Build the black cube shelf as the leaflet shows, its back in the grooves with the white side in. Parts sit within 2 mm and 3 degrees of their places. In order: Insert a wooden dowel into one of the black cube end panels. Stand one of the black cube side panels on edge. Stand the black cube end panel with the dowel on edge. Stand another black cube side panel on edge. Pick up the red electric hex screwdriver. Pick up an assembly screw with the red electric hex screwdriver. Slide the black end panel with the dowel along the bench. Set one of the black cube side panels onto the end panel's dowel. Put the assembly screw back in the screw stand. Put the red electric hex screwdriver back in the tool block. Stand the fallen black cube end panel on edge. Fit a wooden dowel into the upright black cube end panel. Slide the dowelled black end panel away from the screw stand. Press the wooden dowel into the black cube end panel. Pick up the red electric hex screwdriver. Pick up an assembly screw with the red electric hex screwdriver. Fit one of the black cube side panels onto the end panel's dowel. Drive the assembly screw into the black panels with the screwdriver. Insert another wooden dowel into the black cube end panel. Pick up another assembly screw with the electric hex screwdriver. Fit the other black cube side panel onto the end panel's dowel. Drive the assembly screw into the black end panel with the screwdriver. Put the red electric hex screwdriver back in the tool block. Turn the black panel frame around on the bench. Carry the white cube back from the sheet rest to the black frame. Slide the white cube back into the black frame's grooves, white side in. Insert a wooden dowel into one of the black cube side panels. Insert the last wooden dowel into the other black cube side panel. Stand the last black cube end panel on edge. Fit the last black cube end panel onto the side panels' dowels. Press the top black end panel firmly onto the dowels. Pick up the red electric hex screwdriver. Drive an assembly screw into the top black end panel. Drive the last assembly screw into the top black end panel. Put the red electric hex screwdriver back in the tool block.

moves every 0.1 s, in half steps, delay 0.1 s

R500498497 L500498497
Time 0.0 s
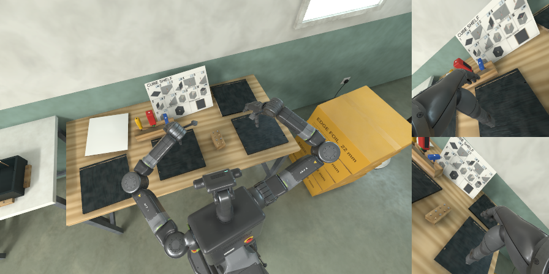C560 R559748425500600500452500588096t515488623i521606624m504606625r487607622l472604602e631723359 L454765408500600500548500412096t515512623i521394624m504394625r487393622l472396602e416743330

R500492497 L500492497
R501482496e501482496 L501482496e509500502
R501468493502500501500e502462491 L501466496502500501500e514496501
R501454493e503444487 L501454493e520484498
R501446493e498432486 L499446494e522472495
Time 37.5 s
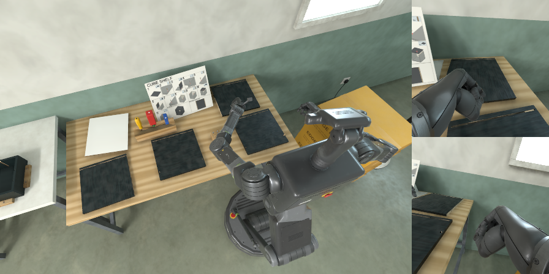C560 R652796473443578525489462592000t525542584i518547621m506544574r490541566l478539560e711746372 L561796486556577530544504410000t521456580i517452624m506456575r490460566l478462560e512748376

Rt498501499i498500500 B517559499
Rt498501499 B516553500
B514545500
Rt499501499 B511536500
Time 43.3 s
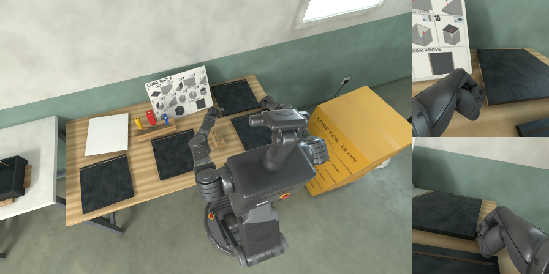C560 R596818507443578525489462592000t522544581i517551624m506544574r490541566l478539560e627761402 L520818485556577531544504410000t521456580i518454624m506456575r490460566l478462560e488749380

R487498494 L514498498
R484498495i499496499 L516498500
R482498493i500495498 L518498499
R481498492i500494498 L520498498i499496501
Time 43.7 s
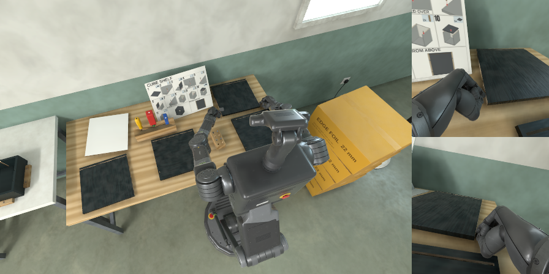C560 R596818507443578525489462592000t522544581i517551625m506544574r490541566l478539560e627761401 L520818485556577531544504410000t521456580i517454624m506456575r490460566l478462560e489748380

R481498492i500494497 L522498498
Ri500495498
R479500494i501495498
Ri501495498 Li499495502
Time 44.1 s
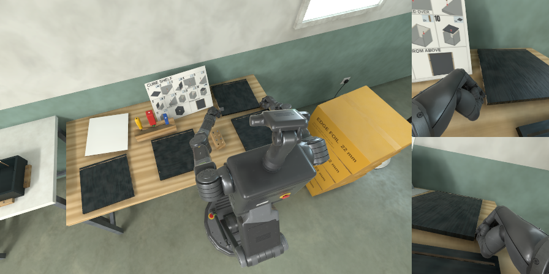C560 R596818506444579526489462592000t522544581i517547624m506544574r490541566l478539560e628762401 L520818486556577531544504410000t521456580i517454624m506456575r490460566l478462560e490748380

Ri500495498
Rt499501500i500495498
hold
Li500498501
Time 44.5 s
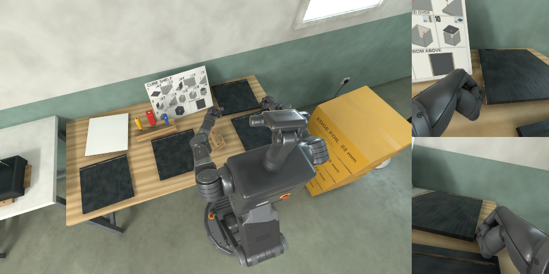C560 R596818507444579526489462592000t521543581i518545624m506544574r490541566l478539560e627762401 L520818486556577531544504411000t521456580i517451625m506456575r490460566l478462560e490748380

R481498492i500497499 L525498494
R482486488 L527488489
R484470485 L528472484e464514484
R489448476i500498499 L530450475
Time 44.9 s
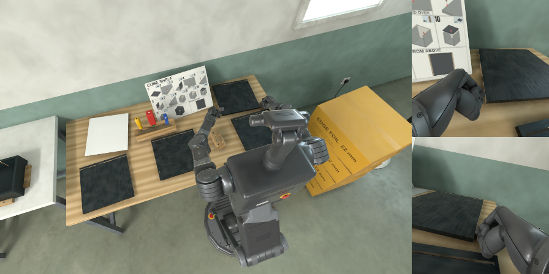C560 R596817506444579525489463592000t521544581i518545624m506544574r490541566l478539560e629762400 L520818485555577530544503410000t521456580i516448626m506456575r490460566l478462560e488749379

R492430465500498503500 L531428468
R494422454i500499499 L531418458
R494420454i500499500 L528416456i501504499
R495422452 L528420456i501505499
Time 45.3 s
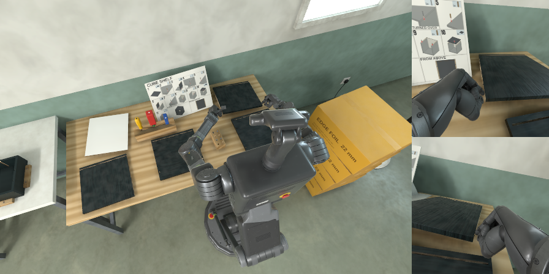C560 R598806500444579526489462592000t521544581i518545624m506544574r490541566l478539560e642762393 L522806479555578531545504411000t521456580i516446626m506456575r490460566l478462560e476753373

R496424453 L528422459e461496481
R495424452i500499500 L528422459i502510497
R496424451e563456476 L528420456i502511497
R496424451 L526422455i502512496
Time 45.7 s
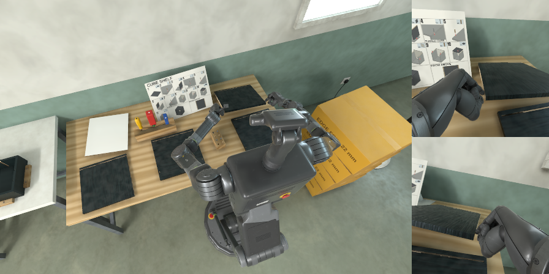C560 R600792493444579526489463592000t521544581i517548625m506544574r490541566l478539560e656755387 L524793472555578531545504411000t521456580i516445626m506456575r490460566l478462560e467753368

R497424449 L526420455i502509497
R497426449 L526420455i501507497
R497426449i501499500 L526420455i501506498
R497428449 L526422455i501506498e482486501
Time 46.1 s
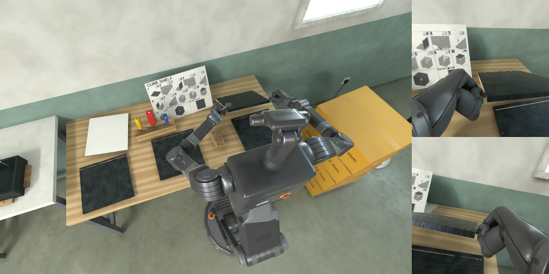C560 R602781486444579526489463592000t521544581i517548625m506544574r490541566l478539560e667747381 L526782464555578530544503411000t521456580i517454624m506456575r490460566l478462560e461752365

R497428449i501498499 L526422455i501504498e483482505
R495430458 L523424465
R492430475 L518424481
R481438508i501495499 L507434513i500501500
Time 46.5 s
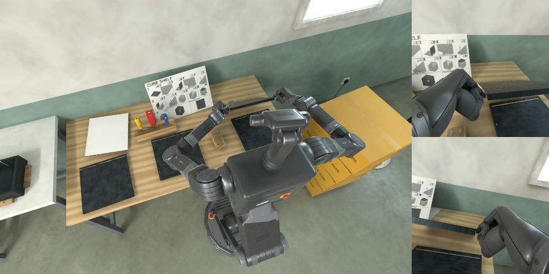C560 R605767478444579526489463592000t521544581i517551625m506544574r490541566l478539560e674740376 L529768456556577530544503410000t521456580i518455623m506456575r490460566l478462560e457749364

R471448539i501495498 L499442543
R465456559i501494498 L493452566
R463464565 L491460572
R465470556i501498500 L494468565e521466538
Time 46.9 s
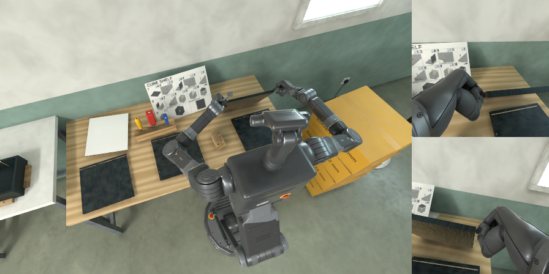C560 R602758486444579525489463592000t521544581i517549625m506544574r490541566l478539560e672739383 L526759464556577530544503410000t521456580i518455624m506456575r490460566l478462560e458743369

R466476545i501497499 L497474552
R474484526i501496498 L503482531
Li500501500
Ri501498499 Li500500499
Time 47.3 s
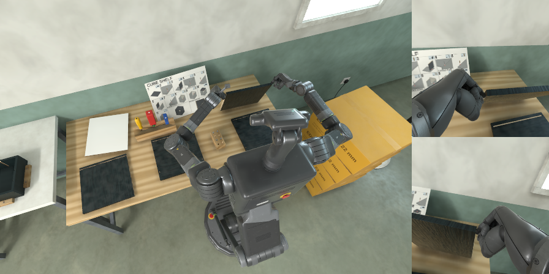C560 R600755495444579525489463592000t521544581i517547624m506544574r490541566l478539560e665741392 L524755474556577530544503410000t521456580i518454624m506456575r490460566l478462560e460738375

Ri500501500 Li500499500
L513494497
Ri501496499 Li500497501
Ri500499500 Li500498501
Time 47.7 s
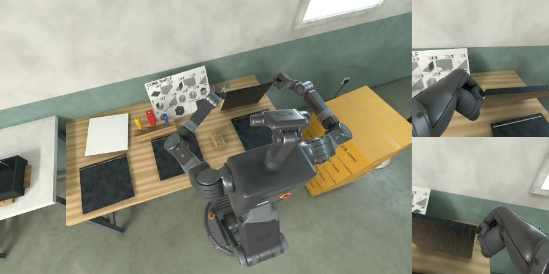C560 R600754495444579525489463592000t521544581i517549624m506544574r490541566l478539560e665741392 L524755474556577530544503410000t521456580i517451624m506456575r490460566l478462560e460738375

Ri501497499
Ri501495498
Li501504499
Ri501494498 Li501506498
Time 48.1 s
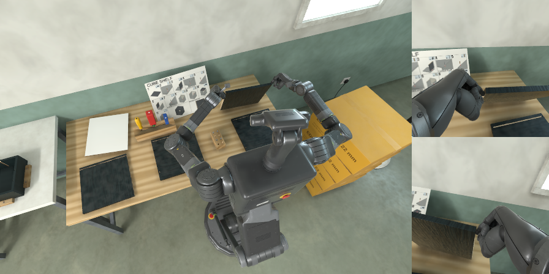C560 R599754495444579525489463592000t521544581i518546623m506544574r490541566l478539560e665741392 L524755474556577531544504410000t521456580i516448626m506456575r490460566l478462560e460738375

Ri501494497 Li501507498
Ri501494497 Li501507498
Li501507498
hold
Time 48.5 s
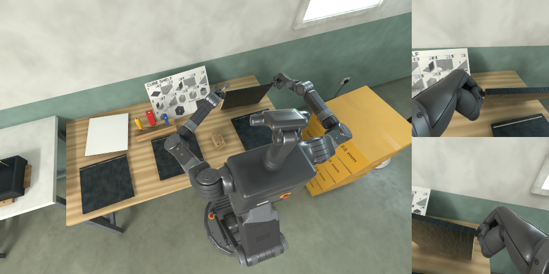C560 R599755495444579525489463592000t521544581i519540621m506544574r490541566l478539560e665741392 L524755474556577530544503410000t521456580i517452625m506456575r490460566l478462560e460738375

hold
hold
hold
hold
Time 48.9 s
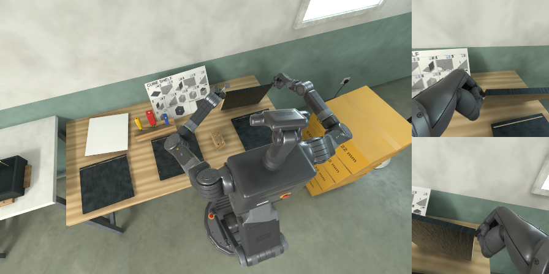C560 R600755495444579525489463592000t521544581i519539621m506544574r490541566l478539560e665741392 L524755474556577530544503410000t521456580i517453624m506456575r490460566l478462560e460738375

R482494506494498501500 L511492509495502496500
R478490521487498500500 L508490525491502495500
R473488540481500498500i500499500 L503486544484502495500
R470486550477500497500 L500486554479502494500i501503499
R469486555475500496500i500499500 L499486558475502493500
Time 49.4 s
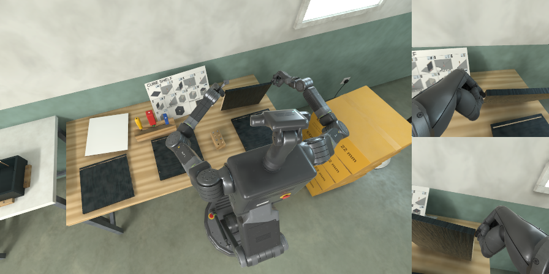C560 R599754499445581520488469594000t521544581i519539621m506544574r490541566l478539560e661740397 L523754478557578526544497410000t521456580i518454624m506456575r490460566l478462560e463734378

R468488556474498497500i500499499 L499490558475502493500i500501500
R467490550477498497500 L500492554477502494500
R469492545480500496500i500500499 L502494548481500495500
R471492533483500496500i500501500 L505496538485500496500
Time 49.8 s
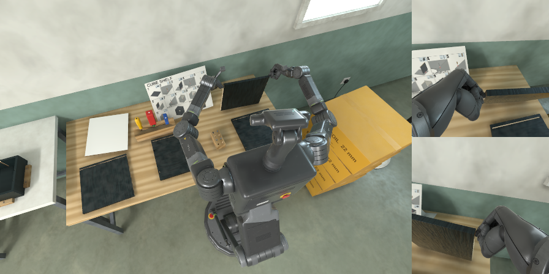C560 R596752510447585506487485598000t521544581i519540621m506544574r490541566l478539560e648735411 L520752489560579512543481412000t521456580i518455624m506456575r490460566l478462560e474724388

R474492523487500497500 L508496525490500497500
R477492510493498499500i500499500 L511496512494502498500
Li500499500
Ri501496499
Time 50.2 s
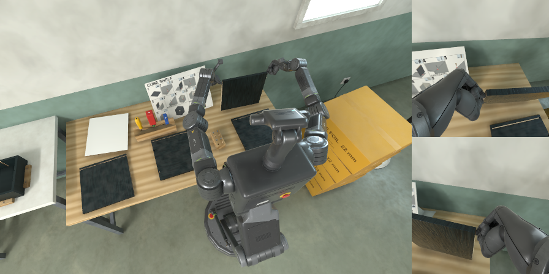C560 R595752516450586498487494599000t521544581i518545623m506544574r490541566l478539560e640730418 L519752495561579506543473414000t521456580i518455624m506456575r490460566l478462560e485716393

Ri501494498
Ri501493497
Ri501493497
Ri501495497
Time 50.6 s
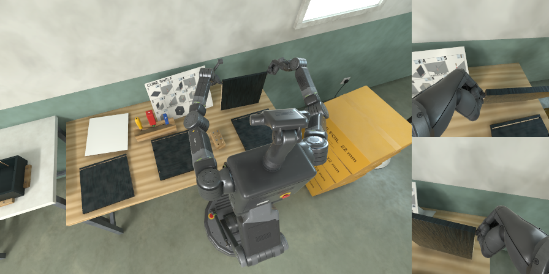C560 R595752516450586498487494599000t521544580i518543623m506544574r490541566l478539560e640730418 L519752495561579506543473414000t521456580i518454624m506456575r490460566l478462560e485715393

Ri501495498
Ri501496498
hold
Ri500498499
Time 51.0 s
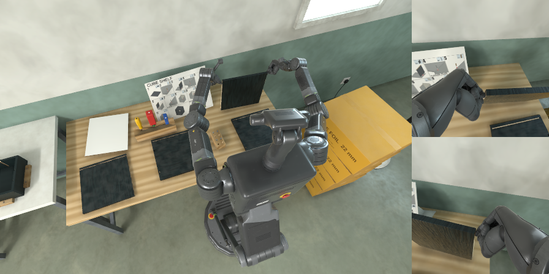C560 R595752516450586498487494599000t521544580i518543623m506544574r490541566l478539560e640730418 L519752495561579506543473414000t521456580i518454624m506456575r490460566l478462560e485715393

Ri500500499 Li500499500
R484496495i500501500 L512496494e503492503
R493496497i500501500 L503496493e496492502
R498496499i500502500 L495496491e490494500
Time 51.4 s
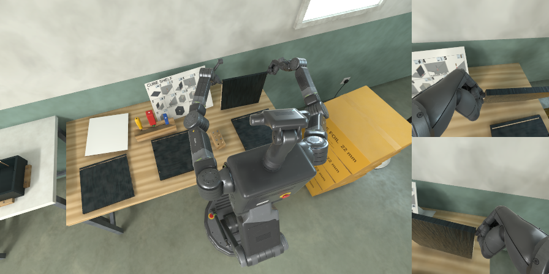C560 R595752516450586498487494599000t520543581i518543623m506544574r490541566l478539560e640730418 L519752495561579506543473414000t521456580i518454624m506456575r490460566l478462560e485715393

R507494501 L488496490i500498500e490498500
R514494501i499503501 L478498490e485500496
R524496502 L473498489i500499500e483502496
R524496502i499504501 L476498491
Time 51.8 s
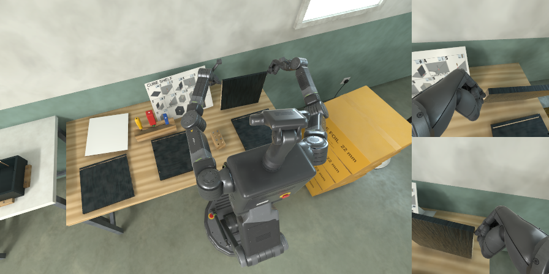C560 R596752517449586498486494599000t521543581i518544623m506544574r490541566l478539560e640730419 L517752494562578505542473414000t521456580i518454624m506456575r490460566l478462560e482715392

Ri500501501 L485498493
Ri500502501 Li500499500
Ri500502501
hold
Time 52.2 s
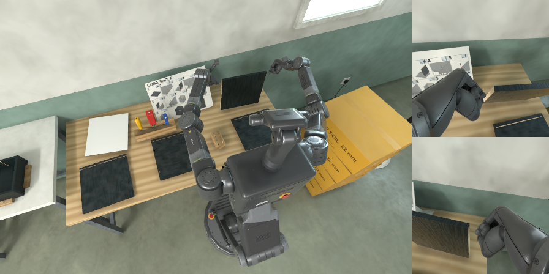C560 R599752517449586498486494599000t521544581i518546624m506544574r490541566l478539560e640729419 L514752494562578505542473414000t521456580i518455624m506456575r490460566l478462560e479715391

hold
Li500499500
hold
L497496495
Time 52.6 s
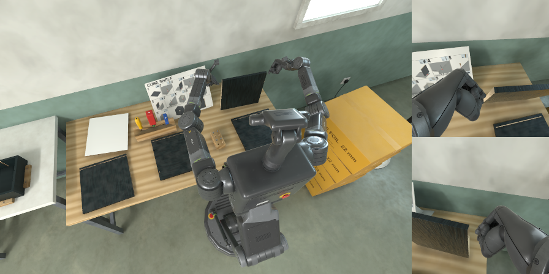C560 R599752517449586498487494599000t521544581i518547624m506544574r490541566l478539560e640729419 L514752494562578505542473414000t521456580i518455624m506456575r490460566l478462560e479715391

hold
hold
hold
hold
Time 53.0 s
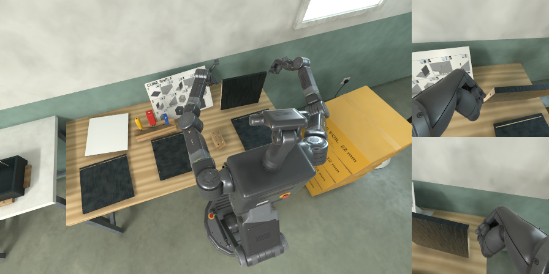C560 R599752517449586498487494599000t521544581i518547624m506544574r490541566l478539560e640729419 L514752494562578505542473414000t521456580i518455624m506456575r490460566l478462560e479715391

hold
hold
hold
hold
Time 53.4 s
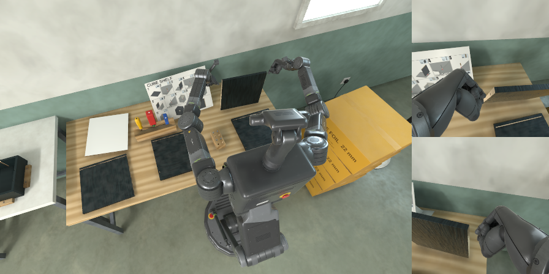C560 R599752517449586498487494599000t521544581i518547624m506544574r490541566l478539560e640729419 L514752494562578505542473414000t521456580i518455624m506456575r490460566l478462560e479715391

hold
hold
hold
hold
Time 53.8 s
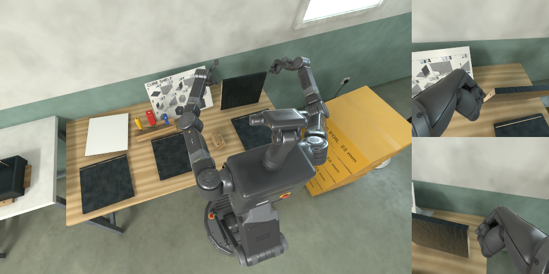C560 R599752517449586498487494599000t521544581i518547624m506544574r490541566l478539560e640729419 L514752494562578505542473414000t521456580i518455624m506456575r490460566l478462560e479715391

hold
hold
hold
hold
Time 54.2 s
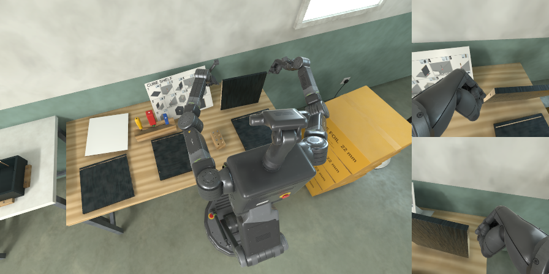C560 R599752517449586498487494599000t521544581i518547624m506544574r490541566l478539560e640729419 L514752494562578505542473414000t521456580i518455624m506456575r490460566l478462560e479715391

hold
hold
R500494497 L498494496
R506476499 L494476495
R511456496 L488458490
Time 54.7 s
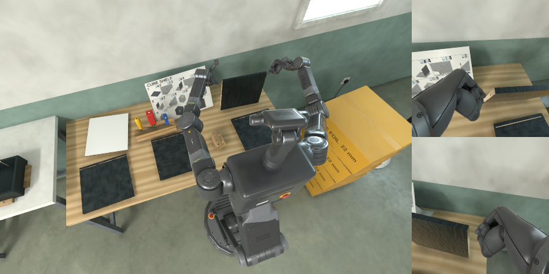C560 R599752517449586498487494599000t521544581i518547624m506544574r490541566l478539560e640729419 L514752494562578505542473414000t521456580i518455624m506456575r490460566l478462560e479715391

R512456479500500503500 L481458469504498501500
R508480458499500504500 L481480447507498501500
R499522438498498506500 L489522427510498503500
R489552427498498506500 L499554422512498502500
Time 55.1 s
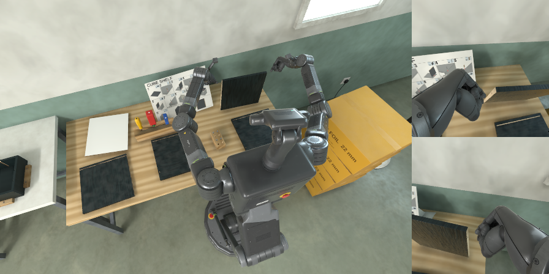C560 R602746515448585498487494599000t521544581i518547624m506544574r490541566l478539560e644728417 L511746489561579508543475413000t521456580i518455624m506456575r490460566l478462560e470716388

R483576425498498506500 L506576420512500502500e432568440
R483578425498498506500 L507578421512500502500e442562438
R483580425498498506500 L506580420513500503500e451560437
R482578424499498507500e540532437 L506578420513498503500
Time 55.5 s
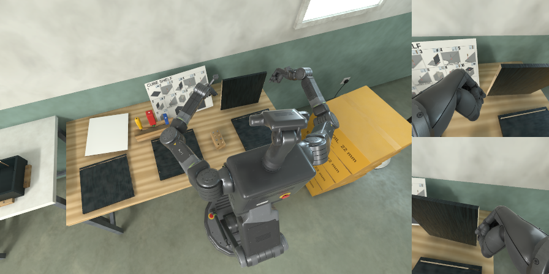C560 R599758501445583496486495599000t521544581i518547624m506544574r490541566l478539560e653738406 L512759475560579515545483412000t521456580i518455624m506456575r490460566l478462560e456728376

R482580424498498509500e536530439 L504578418513498503500
R482578424 L506578420512498502500
R483580425498498506500 L506582420512500502500
R481578425498498506500 L504580421513500503500
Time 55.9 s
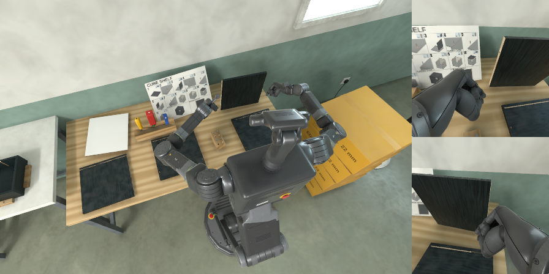C560 R596774487441581495485495599000t521544581i518547624m506544574r490541566l478539560e661744394 L513774460557579523546491412000t521456580i518455624m506456575r490460566l478462560e449740363

R482578427497498507500 L503578423513498503500
R482576427497498507500 L503576423513498503500
R486564437 L503562436510498500500
R489548453499500504500 L503546451507500501500e499530453
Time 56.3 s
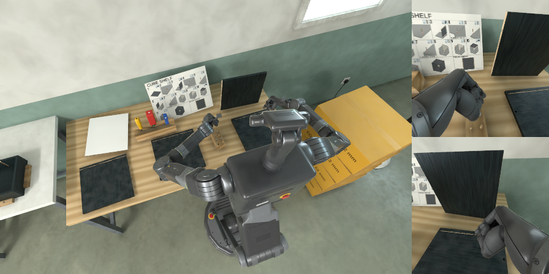C560 R593787474438578493484496599000t521544581i518547624m506544574r490541566l478539560e664749383 L514788447556578529547499412000t521456580i518455624m506456575r490460566l478462560e447752349

R493524474 L500524474504500501500e499512476
hold
hold
hold
